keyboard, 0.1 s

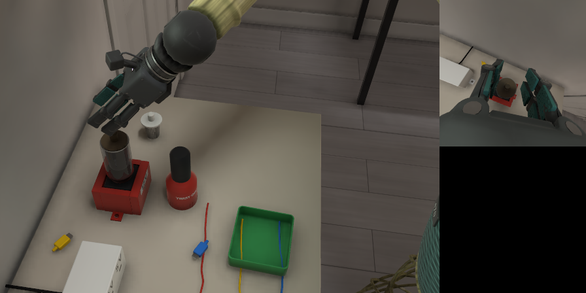R -196 627 648, -69 73 0, -1 0 100, 47. Camera 1663, 2 74 67, 100 -2 0

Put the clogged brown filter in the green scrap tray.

> a1 f11 x15
